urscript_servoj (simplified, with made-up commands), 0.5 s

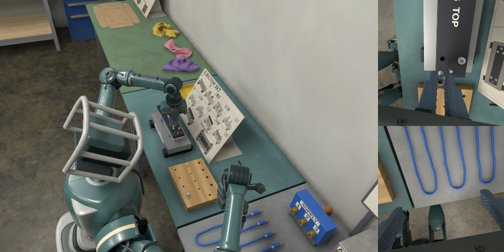R joints 123 55 -89 106 -63 111 -124, 384 -251 247, 0 0 -100, 0 -100 0, 110. L joints 137 59 -117 109 117 -96 124, 396 284 192, 0 -1 -100, 98 -19 0, 11. Torso joints 279. Base. Camera 15 -673 1140, 32 66 -68, 92 -39 5
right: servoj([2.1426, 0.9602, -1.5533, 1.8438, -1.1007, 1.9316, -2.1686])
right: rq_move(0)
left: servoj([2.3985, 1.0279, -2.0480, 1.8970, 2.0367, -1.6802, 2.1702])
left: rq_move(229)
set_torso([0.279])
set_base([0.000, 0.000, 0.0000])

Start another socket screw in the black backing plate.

left: servoj([2.4339, 1.0431, -2.1293, 1.8997, 2.0173, -1.6483, 2.6522])
left: rq_move(255)
set_base([0.000, 0.000, 0.0001])
